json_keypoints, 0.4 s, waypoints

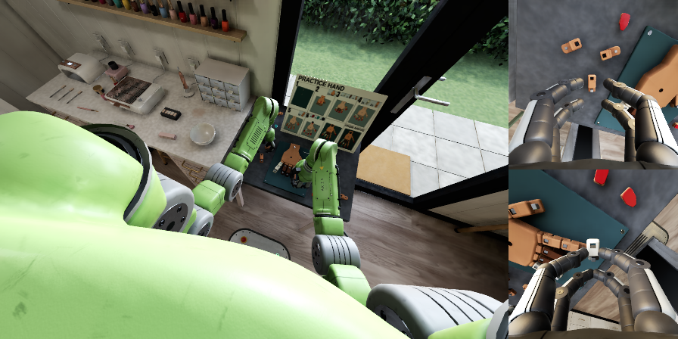R 443 -43 67, -6 13 -99, -85 -53 -2, 12, tips 19 -13 146, 18 14 146, -18 5 145, -18 -5 145. L 544 164 88, 0 0 -100, 34 -94 0, 27, tips 19 22 146, 18 -22 146, -18 -22 146, -18 21 146. Base. Camera 91 24 797, 41 17 -90, 38 -93 0
{"right": {"points": [450.3, -58.0, 185.6, 456.7, -34.2, 67.1, 429.9, -50.9, 66.5], "thumb": [18.5, -13.2, 146.1], "index": [18.4, 14.4, 145.6], "middle": [-18.4, 4.9, 144.9], "ring": [-18.4, -4.8, 145.2]}, "left": {"points": [543.9, 163.7, 208.1, 552.3, 141.3, 88.1, 536.1, 185.9, 88.1], "thumb": [18.6, 21.8, 146.1], "index": [18.4, -21.7, 146.1], "middle": [-18.4, -21.9, 146.2], "ring": [-18.4, 21.2, 146.3]}, "base": [0.0, 0.0, 0.000]}

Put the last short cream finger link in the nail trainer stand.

{"right": {"points": [463.2, 10.8, 183.9, 449.5, 28.4, 65.5, 444.9, 9.0, 64.9], "thumb": [18.5, 8.6, 134.9], "index": [18.4, -16.8, 128.8], "middle": [-18.4, -22.4, 127.1], "ring": [-18.4, 23.2, 127.2]}, "left": {"points": [543.9, 163.8, 208.3, 552.3, 141.6, 88.3, 536.1, 185.9, 88.2], "index": [18.4, -21.8, 146.1], "middle": [-18.4, -22.0, 146.2], "ring": [-18.4, 21.3, 146.2]}, "base": [0.1, 0.0, 0.000]}
